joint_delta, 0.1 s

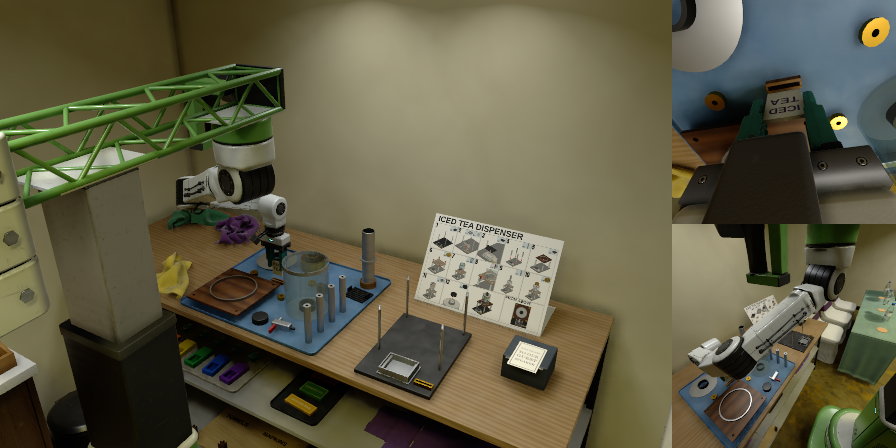R joints -74 68 109 74 -73 -67 -5, 751 254 79, 0 0 -100, -4 -100 0, 43. Torso joints 610. Base. Camera -685 -869 1073, 77 47 -42, 51 -86 -2

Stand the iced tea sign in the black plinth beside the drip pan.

R484557487569465461470490 T498
